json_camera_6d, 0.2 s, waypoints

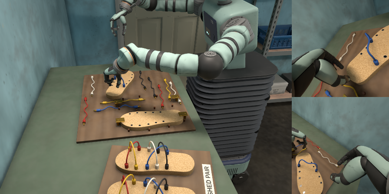R -128 -305 1179, 13 97 20, -95 18 -26, 16, tips 12 20 104, 13 59 105, 6 37 63. L -139 -53 1060, 3 74 68, 94 22 -28, 12, tips 13 -22 105, 12 -57 106, 5 -36 62. Base. Camera 632, 0 -83 -56
{"right": {"position": [-0.128, -0.305, 1.179], "rotation": [0.291, 0.158, -0.944, -0.948, 0.178, -0.263], "gripper": 0.016, "thumb": [0.012, 0.020, 0.104], "index": [0.013, 0.059, 0.105], "middle": [0.006, 0.037, 0.063]}, "left": {"position": [-0.139, -0.053, 1.060], "rotation": [0.354, -0.639, 0.683, 0.935, 0.222, -0.277], "gripper": 0.012, "thumb": [0.013, -0.022, 0.105], "index": [0.012, -0.057, 0.106], "middle": [0.005, -0.036, 0.062]}, "base": [0.000, 0.000, 0.000]}

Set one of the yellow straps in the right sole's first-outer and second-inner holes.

{"right": {"position": [-0.128, -0.305, 1.179], "rotation": [0.290, 0.154, -0.945, -0.948, 0.179, -0.262], "gripper": 0.016, "thumb": [0.013, 0.020, 0.104], "index": [0.013, 0.059, 0.105], "middle": [0.006, 0.037, 0.063]}, "left": {"position": [-0.150, -0.047, 1.050], "rotation": [0.564, -0.437, 0.701, 0.824, 0.350, -0.445], "gripper": 0.013, "thumb": [0.012, -0.021, 0.105], "index": [0.013, -0.057, 0.106], "middle": [0.005, -0.036, 0.063]}, "base": [0.000, 0.000, 0.001]}
